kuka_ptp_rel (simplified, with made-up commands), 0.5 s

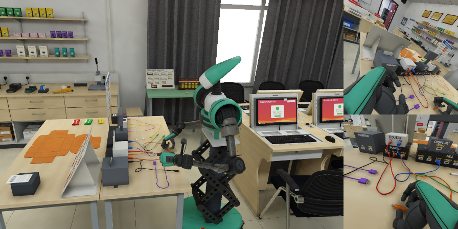R joints -31 27 -7 133 26 -46 33, 323 -125 16, 4 52 -85, 100 -6 1, 10, tips 17 29 106, 18 65 107, 7 43 74, -10 40 66, -21 39 59. L joints -4 32 29 107 101 -84 12, 395 288 217, -14 -90 -40, -99 15 1, 10, tips 17 -29 106, 17 -65 108, 7 -44 74, -10 -40 66, -21 -39 59. Torso joints 299. Base. Camera 587 1536 934, -16 -92 -35, -99 16 3

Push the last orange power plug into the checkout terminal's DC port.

R: PTP_REL {A1 0.78, A2 0.97, A3 -0.79, A4 -2.04, A5 1.41, A6 1.38, A7 -1.42}
R: GRIP(10.5)
L: GRIP(10.2)
